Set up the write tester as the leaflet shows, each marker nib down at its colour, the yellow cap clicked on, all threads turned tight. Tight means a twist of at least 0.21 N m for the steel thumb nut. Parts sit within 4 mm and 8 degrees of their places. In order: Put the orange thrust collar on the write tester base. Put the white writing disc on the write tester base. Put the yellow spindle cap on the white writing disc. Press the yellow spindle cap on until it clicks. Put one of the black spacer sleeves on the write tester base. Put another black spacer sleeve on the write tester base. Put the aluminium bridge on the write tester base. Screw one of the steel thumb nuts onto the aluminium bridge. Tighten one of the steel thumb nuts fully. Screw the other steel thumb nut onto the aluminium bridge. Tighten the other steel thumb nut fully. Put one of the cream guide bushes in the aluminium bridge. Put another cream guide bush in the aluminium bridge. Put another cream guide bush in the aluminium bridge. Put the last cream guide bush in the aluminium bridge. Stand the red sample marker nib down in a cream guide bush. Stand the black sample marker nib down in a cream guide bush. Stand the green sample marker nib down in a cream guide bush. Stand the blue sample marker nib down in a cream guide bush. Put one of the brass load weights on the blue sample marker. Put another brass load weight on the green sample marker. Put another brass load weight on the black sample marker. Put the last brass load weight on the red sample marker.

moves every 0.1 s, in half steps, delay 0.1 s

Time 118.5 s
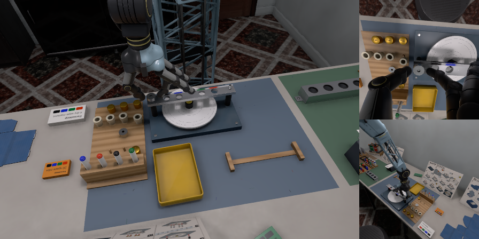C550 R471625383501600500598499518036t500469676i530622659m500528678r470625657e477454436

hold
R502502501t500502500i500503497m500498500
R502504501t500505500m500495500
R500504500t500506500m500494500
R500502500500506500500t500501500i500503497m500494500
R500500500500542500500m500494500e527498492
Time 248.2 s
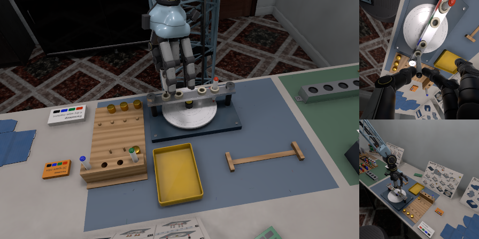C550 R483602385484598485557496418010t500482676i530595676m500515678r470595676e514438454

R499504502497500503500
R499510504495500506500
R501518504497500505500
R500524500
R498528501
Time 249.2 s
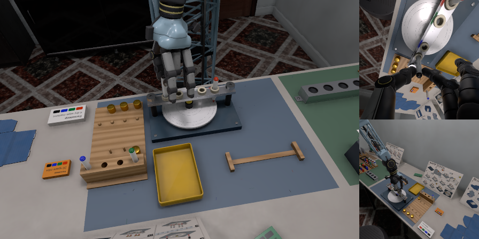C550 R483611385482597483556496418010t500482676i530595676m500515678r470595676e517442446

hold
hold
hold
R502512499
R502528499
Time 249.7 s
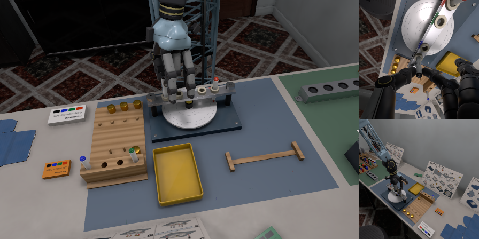C550 R483613385482597483557496418010t500482676i530595676m500515678r470595676e517443445

R500536500
R501534502
R501528502
R500520500
R498510501
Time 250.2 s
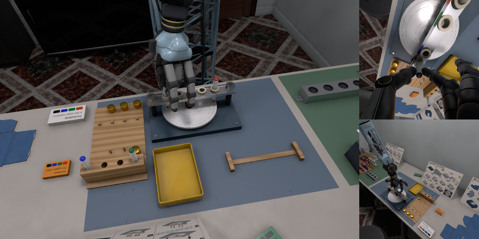C550 R483621385482597483556496418010t500482676i530595676m500515678r470595676e518448437

hold
hold
hold
R500500500500498500500t500506498i500499500m500492497
Rt500502499m500497499
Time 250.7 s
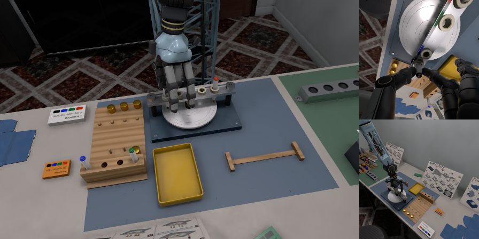C550 R483621385482597482557496418010t500482676i530595676m500516678r470595676e517448437

Rt500499500i500501500m500501500
Ri500501500
R502500499500502500500t500499500
R500496500t500499500m500501500
R500478500t500497500m500503500
R498460499t500492500i500509495m500507500r500510495
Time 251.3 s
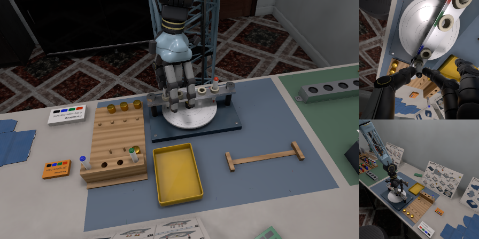C550 R483619385482597483557496418015t500480676i530596676m500518678r470595676e517447439

R495454491i500517490m500507500r500519489
R491462476i500520488r500520488
R478474446499500498500i500516489r500518488
R465482418499500496500i500512491r500511492
R458492402501500496500i500508493r500508494
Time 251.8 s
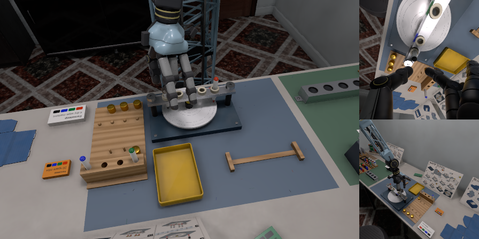C550 R479610374483597482557495418029t500472676i530619662m500525678r470620661e512444442

R457500398501498496500
R459506397498498494500i500503498
R457508398496500495500r500501499
R458514400496500495500e461546447
R461520405e465548446
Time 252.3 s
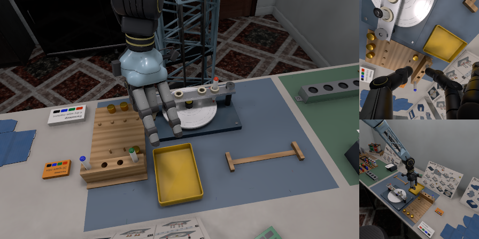C550 R468612346487598482557493418030t500472676i530625657m500525678r470624658e499455428

R467524422497500497500e467546451
R474528441e470542461
R486528467e482530474
R494522487
R500512500
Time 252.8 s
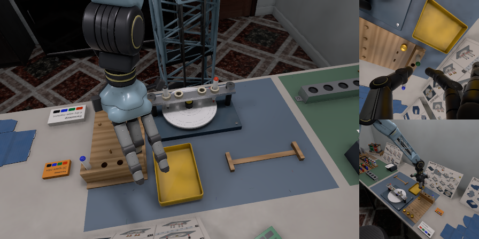C550 R462619333489598482556491418030t500472676i530625657m500525678r470624657e494465418

hold
hold
hold
hold
R500514500
R500528500
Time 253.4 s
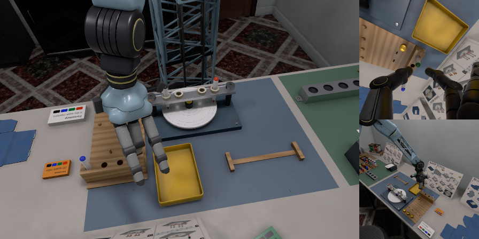C550 R462619333489598481557491418030t500472676i530625657m500525678r470624657e493466418

R500538500
R500536500
R500528500
R502522499
R502512499
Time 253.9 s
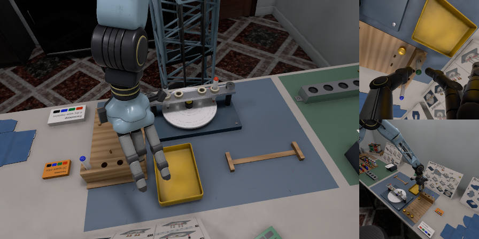C550 R462628333489598481556491418030t500472676i530625657m500525678r470624657e492471413

hold
hold
R499498502500498500500t500502500m500498500
Rt500505500m500495500
R500500500m500495500
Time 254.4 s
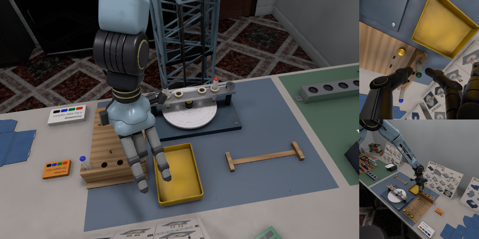C550 R462629333489598481557491419026t500474676i530624657m500523678r470624657e492471413

Rt500505500m500495500
Rt500505500m500494500
Rt500505500m500495500
Rt500505500m500494500
R500496500t500505500m500494500
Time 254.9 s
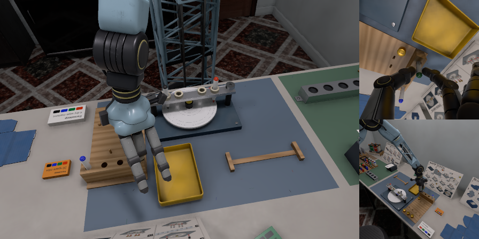C550 R462629333489598481557491418013t500481676i530624657m500517679r470624657e492471413

R500476500t500502499i500499501m500495498
R499454502t500504498i500495504m500491496r500495504
R499438502t500507497i500493506m500487494r500493506
R499436504i500492506m500489495r500492506
R508444512t500509497i500492506m500488495r500492506
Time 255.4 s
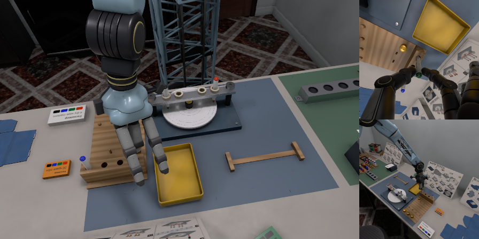C550 R462617333489598481557491419010t500481676i530618663m500515678r470618662e493464420

R519456523i500492506r500492506
R540462542501502502500i500492505r500492505
R556464563i500492505r500492505
R568466574502500501500i500492505r500492505
R570470575502500501500i500492505r500492505
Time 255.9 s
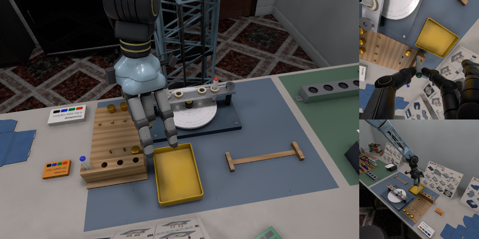C550 R474606347488597481557491418010t500481676i530606671m500515678r470606671e502451432

R570476575i500492505r500492505
R571478577505500503500
R571480579
R573482576
R573484576502502501500
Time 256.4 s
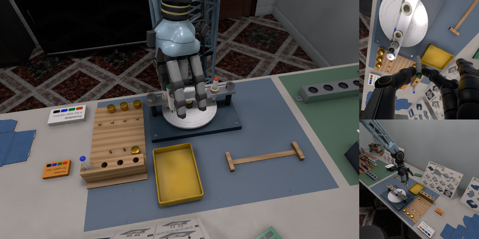C550 R492601368486597482557493418010t500481676i530598676m500515678r470598676e515441448

R573486576
R570492573502500501500
R562496567505500503500
R549504554
R539514539
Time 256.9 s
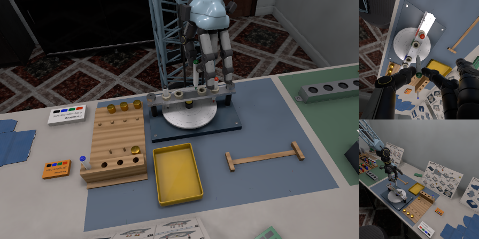C550 R510599387485597484557495418010t500481676i530598676m500515678r470598676e525435462

R518518520
R506518507
R502512499
hold
hold
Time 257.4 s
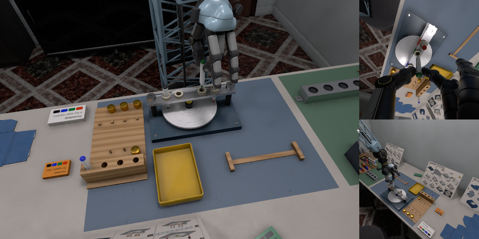C550 R512602390485598485556496418010t500481676i530598676m500515678r470598676e528436460

hold
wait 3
R499504502498500501500
R499510504496500499500
R501518504
R501524502
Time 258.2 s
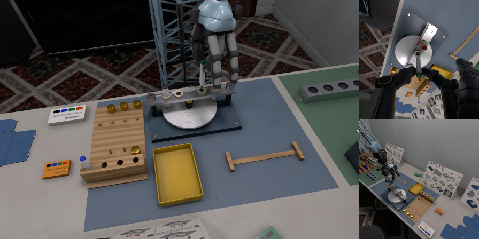C550 R512604390485597483556494418010t500481676i530598676m500515678r470598676e528437459

R500528500
R500528500
R500520500
R500512500
R501508502
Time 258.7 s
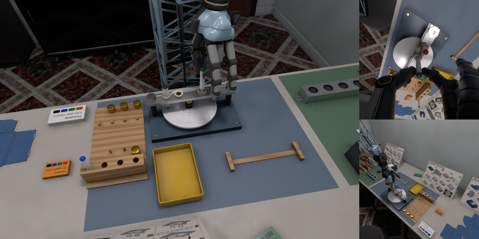C550 R512610390485597483556494418010t500481676i530598676m500515678r470598676e531440453

R500506500
hold
R500500500
hold
R500500500
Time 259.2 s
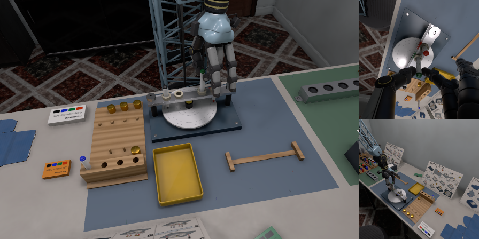C550 R512612390485597483556494418010t500481676i530598676m500515678r470598676e531440452

R500502500
R500514500
R500526500
R500534500
R502534499
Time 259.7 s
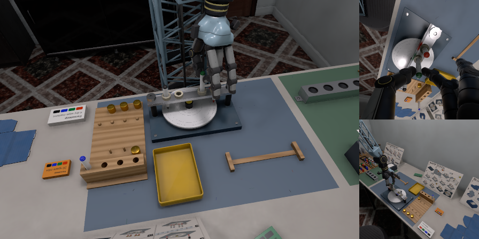C550 R512615390485597483556494418010t500481676i530598676m500515678r470598676e533443447

R500528500
R500520500
hold
R500502500
R500500500
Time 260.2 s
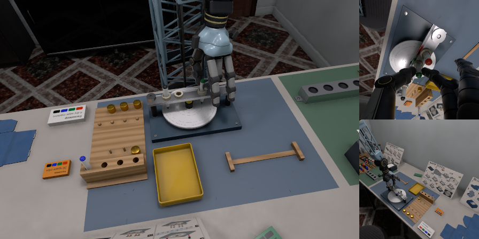C550 R512621390485597483556494418010t500481676i530598676m500515678r470598676e534446443

hold
Rt500506498i500500499m500491497
Rt500502499i500500499m500497499
Rt500499500i500501500m500501500
Ri500501500
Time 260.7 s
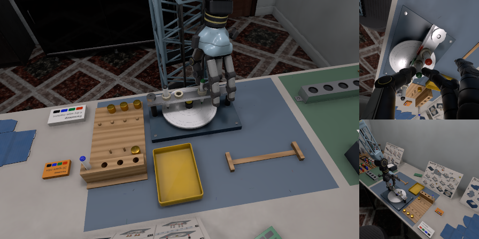C550 R512621390485597483556494418011t500481676i530597675m500516678r470598676e534446443

Rt500499500
Rt500499500m500501500
R500496500t500497500m500503500
R500478500t500493500i500509495m500508500r500509495
R498460499t500492500i500516490m500508500r500515491
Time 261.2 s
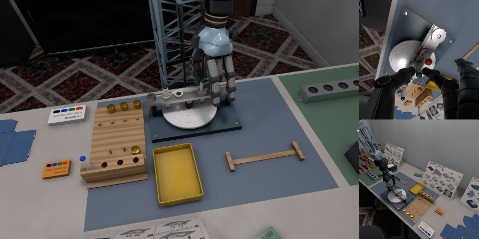C550 R512620390485597483556494418017t500478676i530598675m500518678r470598675e534445445

R493458496t500495500i500520487r500519487
R481466487i500515490r500517488
R457476467501500502500i500511492r500512491
R433484451i500506495r500507494
R419490438
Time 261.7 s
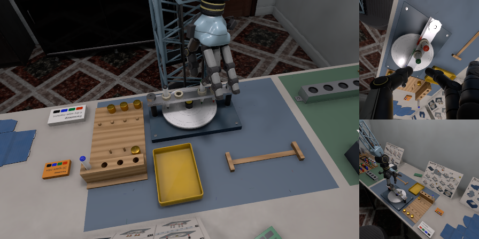C550 R506611385484597483557494418030t500472676i530621660m500525679r470623659e525442448

R412494436502500501500r500502498
R412496434i500501499r500505496
R412498434
R410500435499500502500r500503497
R410502435
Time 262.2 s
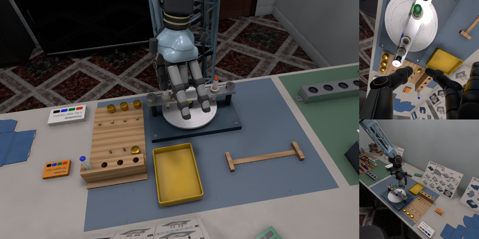C550 R482610367484597484557496418030t500472676i530624657m500525679r470625657e509447438

R414504434
R412504434
R410506435499500502500e453534462
R412508434e455538461
R414510434e449542463
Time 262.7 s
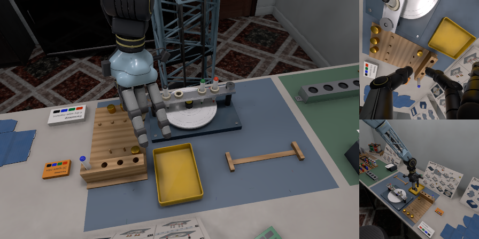C550 R458611348482597484557497418030t500472676i530624657m500525679r470625657e494456427

R412510436
R415512440499500502500
R420516442
R433520451
R449522463
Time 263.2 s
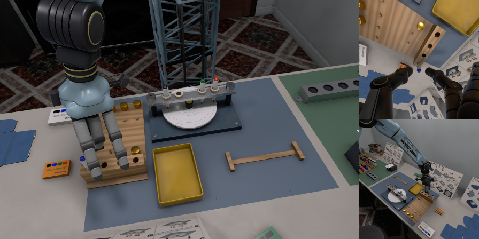C550 R436615331481597485557498418030t500472676i530624657m500525679r470625656e481469418

R473520479
R491518492
R498512501
hold
hold
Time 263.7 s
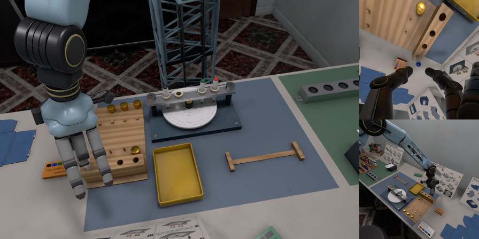C550 R431619327481597484557498418030t500472676i530624657m500525679r470625656e478473415

hold
hold
R500514500501498502500
R500528500
R500536500499500502500
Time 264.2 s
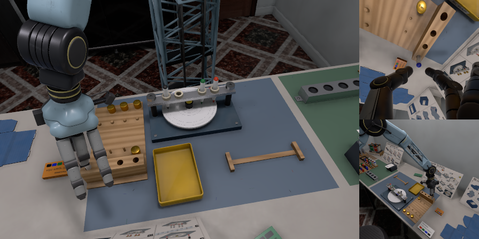C550 R431622327480597484558498418030t500472676i530624657m500525679r470625656e478475414

R500536500
R502530501
R502520499
R500510500
hold
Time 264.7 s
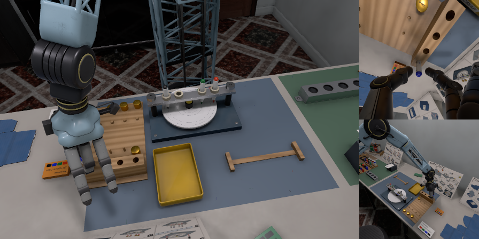C550 R431629327479596483557498418030t500472676i530624657m500525679r470625656e478479411

R500500500
hold
Rt500503500m500497500
Rt500506500m500494500
hold
Rt500506500m500494500
Rt500506500m500494500
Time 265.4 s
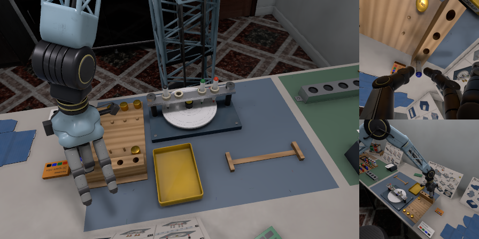C550 R430629327479596483557498418018t500478676i530624657m500520679r470625656e478479411

Rt500506500m500494500
Rt500506500m500494500
Rt500502499m500496498r500499501
R501496502t500504498i500496503m500491496r500495504
R502478501t500507496i500493506m500487494r500493506
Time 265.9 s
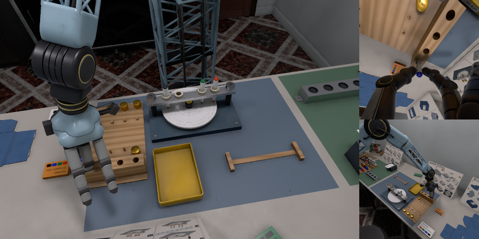C550 R431629327479596483557498418011t500481676i530623658m500516679r470624658e478478411

R502456501i500492506r500493506
R504440501t500508497i500492506m500487495r500492506
R504434501i500492506r500492506
R513444509i500492505r500492506
R522458518i500492505r500492505
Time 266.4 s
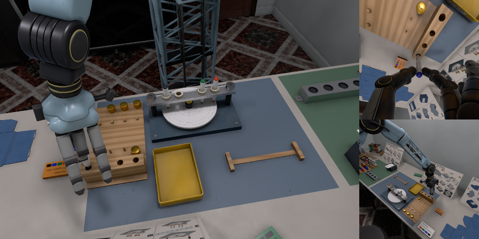C550 R432614328479596483557498418010t500482676i530611667m500515678r470612667e481469417

R542466538i500492505r500492505
R560466555i500492505r500492505
R572468566501500498500i500492505r500492505
R575472570i500493504r500494503
R575476570
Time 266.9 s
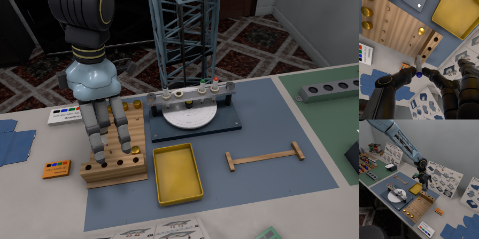C550 R448606343480597483557497418010t500482676i530599675m500515678r470600675e491456429

R577478569501502498500
R577480571r500497501
R575482571503500497500
R577484571503500497500
R577486571
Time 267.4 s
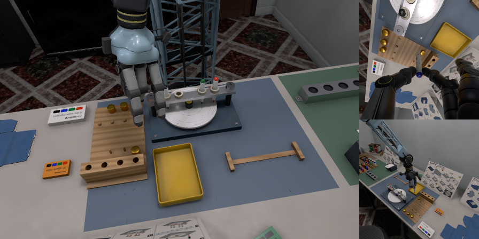C550 R468601363482597483557496418010t500482676i530597676m500515678r470596676e503444443

R577486571503500497500
R577490569
R572494566
R566498560501500498500
R552506549
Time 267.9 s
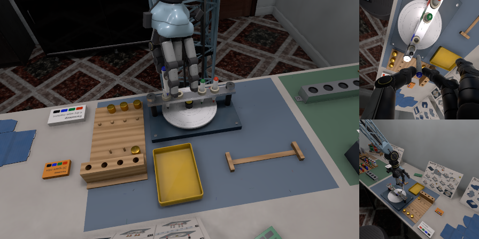C550 R488598381483597484557496418010t500482676i530597676m500515678r470596676e513436457

R537514535
R522518517
R507518504
R499512502
hold
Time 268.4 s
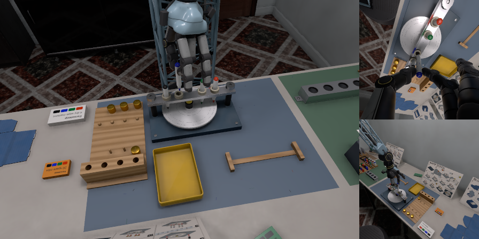C550 R493602386484597484557496418010t500482676i530597676m500515678r470596676e516437457

R500500500
hold
hold
hold
hold
R498504501496502501500
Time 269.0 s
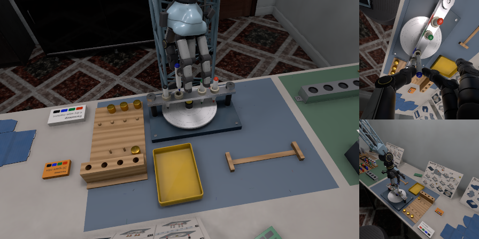C550 R493602386484597484557496418010t500482676i530597676m500515678r470596676e516437456

R497508503495502504500
R499518502497500503500
R500524500
R500528500
R500528500
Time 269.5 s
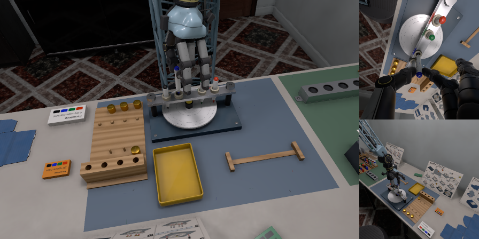C550 R493607386483597482556495418010t500482676i530597676m500515678r470596676e519439452

R501520502
R500512500
R498506501
R500506500
R500504500
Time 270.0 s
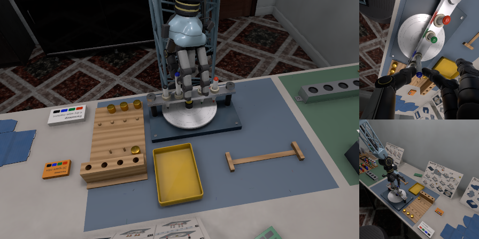C550 R493611387482597482556495418010t500482676i530597676m500515678r470596676e520441448

R500502500
hold
hold
R500514500
R500528500
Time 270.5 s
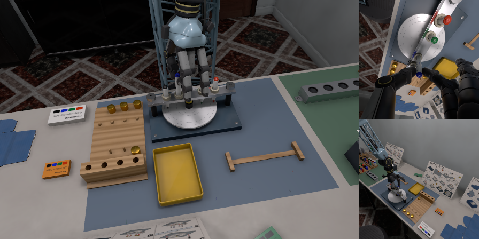C550 R493613387483597482556495418010t500482676i530597676m500515678r470596676e520442447

R502536499
R502534501
R501526502
R500518500
R500510500
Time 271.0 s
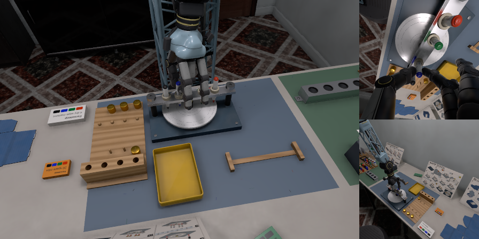C550 R493621387482597482556495418010t500482676i530597676m500515678r470596676e523447439

hold
hold
hold
R500502500
hold
hold
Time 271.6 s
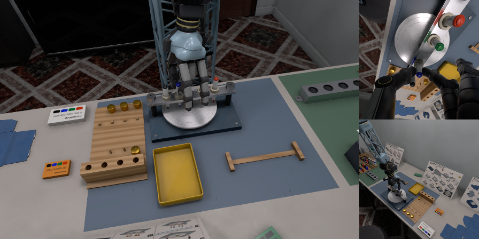C550 R493621387482597482556495418010t500482676i530597676m500515678r470596676e523447438

hold
Rt500506498m500490496r500499500
R500502500500498500500t500502499m500497499
Rt500499500m500501500r500501500
R500502500500500500500r500501500
Rt500499500
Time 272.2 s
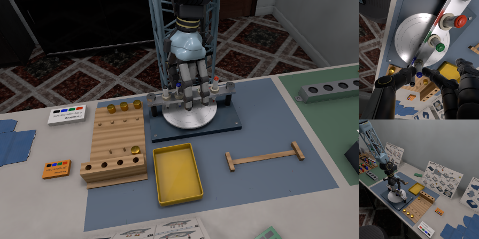C550 R493621387483597482557495418012t500481676i530597676m500517678r470596676e523447438

R500496500t500499500m500501500
R500478500t500497500m500503500
R498460501t500492500i500509495m500508500r500509495
R490450503t500490500i500516490m500509500r500517490
R480454504501502498500t500489500i500516490m500510500r500517490
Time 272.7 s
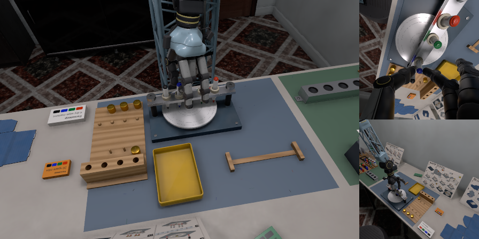C550 R493615387483597482557495418023t500476676i530601673m500522678r470600674e520443445

R462474505503502495500t500493500i500516489r500516489e450482527
R444492508504502493500i500513490r500512491e444494508
R438504508504504493500i500509493r500510492e439502497
R434512509506504492500i500505496e435508490
R430520510506504492500i500502498e435514484
